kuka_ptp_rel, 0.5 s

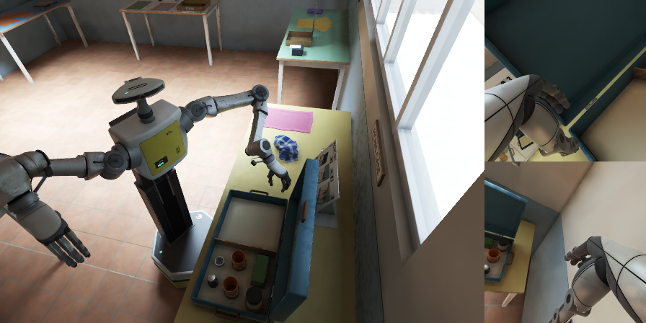R joints 50 126 -18 110 119 -76 21, 439 -512 652, 0 0 -100, 100 0 0, 104, tips 9 -10 133, 25 112 135, 7 113 135, -11 113 131. L joints 41 81 -70 130 22 -56 94, 563 317 188, 8 -12 -99, -99 -13 -6, 56, tips 13 -15 135, 25 -87 135, 7 -87 136, -12 -87 131. Torso joints 833. Base. Camera 1061 -474 1326, -48 51 -71, 76 64 -5

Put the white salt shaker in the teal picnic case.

R: PTP_REL {A1 -0.12, A2 -0.12, A3 0.23, A4 -0.09, A5 -0.07, A6 -0.14, A7 0.05}
L: PTP_REL {A1 -5.87, A2 11.57, A3 3.46, A4 -5.06, A5 3.39, A6 8.89, A7 6.61}
L: GRIP(55.8)
